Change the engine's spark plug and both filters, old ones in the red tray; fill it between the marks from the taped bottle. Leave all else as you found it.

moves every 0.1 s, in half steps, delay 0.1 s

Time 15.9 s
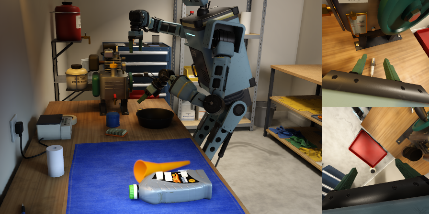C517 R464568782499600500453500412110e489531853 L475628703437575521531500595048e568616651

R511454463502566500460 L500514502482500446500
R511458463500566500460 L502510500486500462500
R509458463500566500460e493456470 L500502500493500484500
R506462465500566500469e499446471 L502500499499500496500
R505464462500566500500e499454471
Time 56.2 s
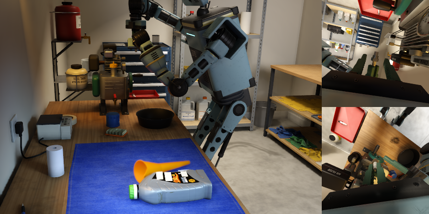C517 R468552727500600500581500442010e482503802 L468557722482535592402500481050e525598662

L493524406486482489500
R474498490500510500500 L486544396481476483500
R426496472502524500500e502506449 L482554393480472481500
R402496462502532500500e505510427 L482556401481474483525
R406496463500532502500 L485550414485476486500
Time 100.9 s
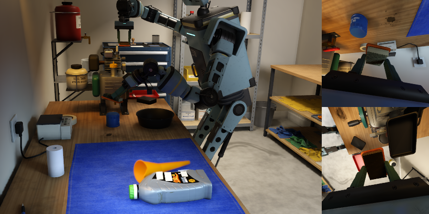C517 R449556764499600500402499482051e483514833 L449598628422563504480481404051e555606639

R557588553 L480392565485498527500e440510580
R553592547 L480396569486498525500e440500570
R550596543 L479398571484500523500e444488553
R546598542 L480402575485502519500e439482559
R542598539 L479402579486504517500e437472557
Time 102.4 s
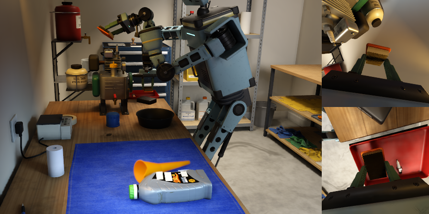C517 R482633795500600500402500482051e499548864 L432533701411544511464445425051e508580681

R500500500 L490518604500548455500e469422517
L494526595501548453500e474422498
L497536583503546453500e478426491
L498538578504546456500e484426496
L498540567507540463500e489434504
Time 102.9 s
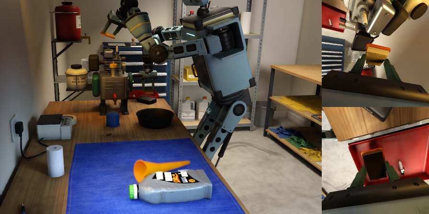C517 R483635796500600500402500482051e499549865 L429538729449575543417470453051e500558685

L499542557508534467500e493440511
L499548549505530470500e495444519
L498546533505520481500e497466514
L498544516504510491500e499500504
L499528504
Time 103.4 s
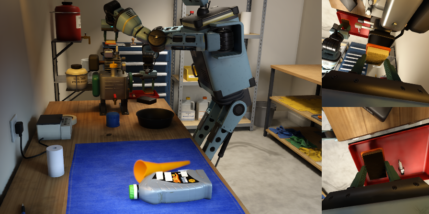C517 R483635796500600500402500482051e499549865 L429550744488582556402499480051e498543688

hold
L500500500500500500500
hold
R500500500
R500502500
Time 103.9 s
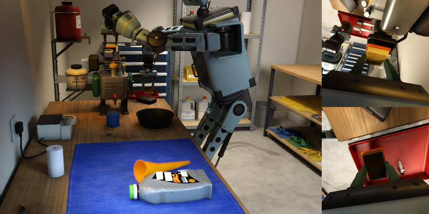C517 R483635796500600500402500482051e499549865 L429554745490582557402500482051e498544688

R500518498
R500538498500502498500
R502546500
R502542500
R500530500
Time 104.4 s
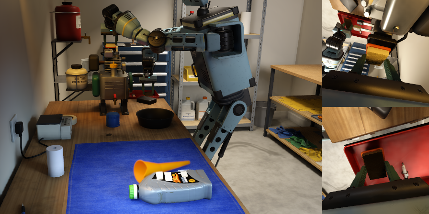C517 R483643796501600500401501483051e498552863 L429554745490582557402500482051e498544688

R500518500e494504492
R500510500
hold
hold
hold
hold
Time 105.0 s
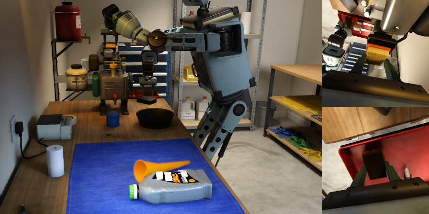C517 R483646795501600500401501483051e497554861 L429554745490582557402500482051e498544688

R500502500
R500506500
R500510500
R500500500
hold
hold
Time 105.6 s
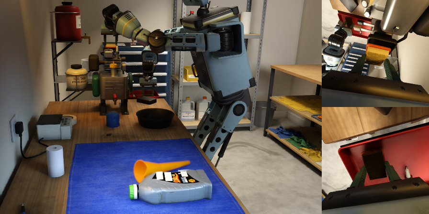C517 R483647795501600500401501483051e497554861 L429554745490582557402500482051e498544688

hold
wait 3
L499502498
L497506497
L495510497498498500500
L495510497
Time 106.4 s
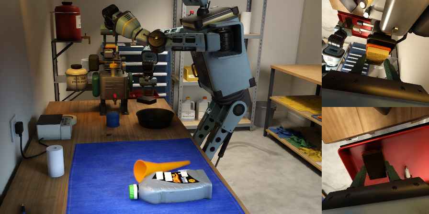C517 R483647795501600500401501483051e497554861 L428554744490582557402500482051e498545688

L497510497
L499510498
L500508500
L500506500
L500508500
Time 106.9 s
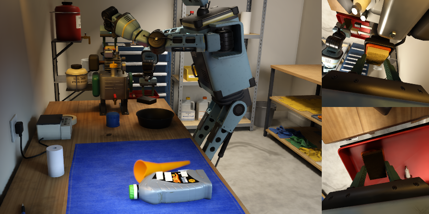C517 R483647795501600500401501483051e497554861 L428557744489582556402500481051e498546688

L500508500
L500508500
L500508500
L500508500
L500500500
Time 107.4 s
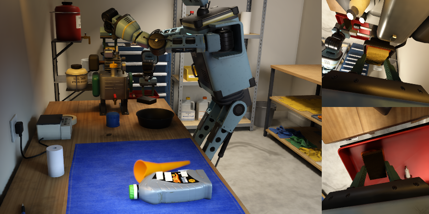C517 R483647795501600500401501483051e497554861 L428559744489582556402500481051e498547687

hold
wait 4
R500500500500500500512 L500500500500500500515
hold
hold
hold
